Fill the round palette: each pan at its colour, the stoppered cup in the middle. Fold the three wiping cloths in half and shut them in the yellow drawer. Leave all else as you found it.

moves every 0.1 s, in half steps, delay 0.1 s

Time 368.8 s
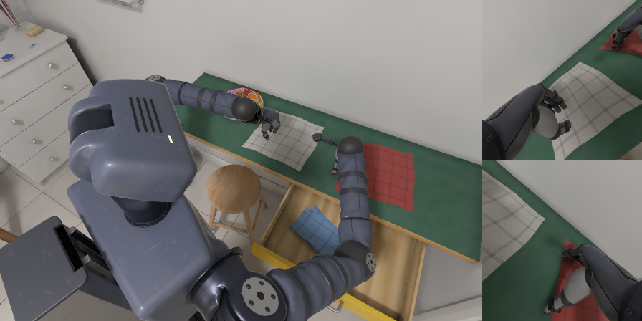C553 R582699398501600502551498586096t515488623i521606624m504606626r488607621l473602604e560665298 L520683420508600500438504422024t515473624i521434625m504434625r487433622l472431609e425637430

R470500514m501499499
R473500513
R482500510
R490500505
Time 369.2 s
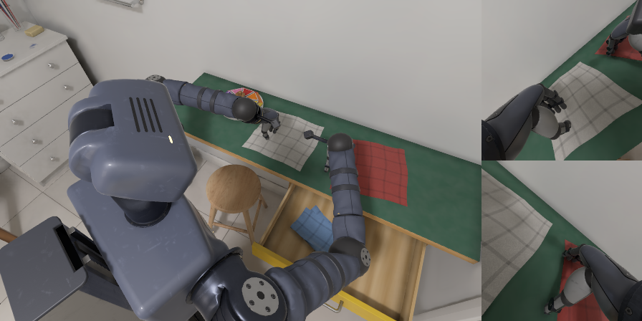C553 R576699401501600502551498586096t515488623i521606624m505606625r488607621l472602604e558666301 L520683420508600500438504422024t515473624i521434625m504434625r487433622l472431609e425637430

R495500504m499501501
hold
hold
hold
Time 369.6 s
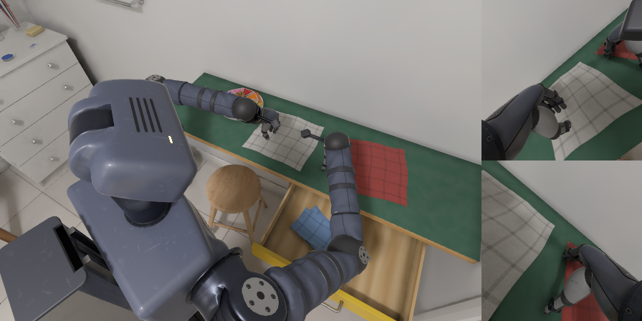C553 R575699402501600502551498586096t515488623i521606624m504606626r488607621l472602603e557666301 L520683420508600500438504422024t515473624i521434625m504434625r487433622l472431609e425637430

hold
R501492498
R500482496
R500480486500498500500
R498484470498496499500
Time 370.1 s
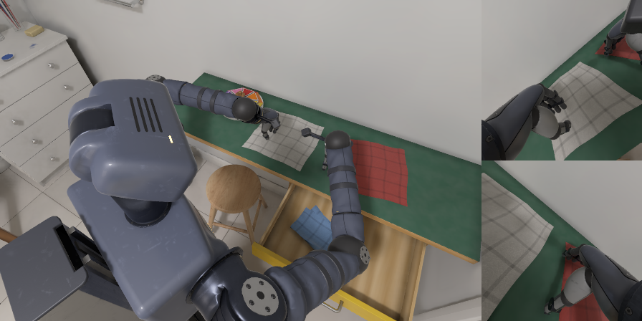C553 R575696402501600502551498586096t515488623i521606624m504606626r488607621l472602603e558665301 L520683420508600500438504422024t515473624i521434625m504434625r487433622l472431609e425637430

R499490457e519500462
R499494452497496501500
R499500450496496500500
R498500451496496500500
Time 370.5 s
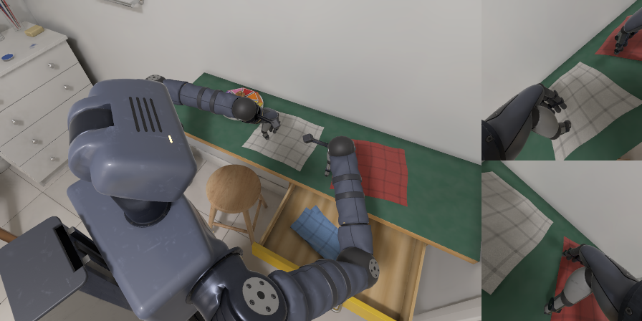C553 R574694392501600500548499588096t515488623i521606624m504606626r488607621l472603603e561666294 L520683420508600500438504422024t515473624i521434625m504434625r487433622l472431609e425637430

R498500451497496501500
R499498450498496499500
R499498450497496498500
R499498450496496500500
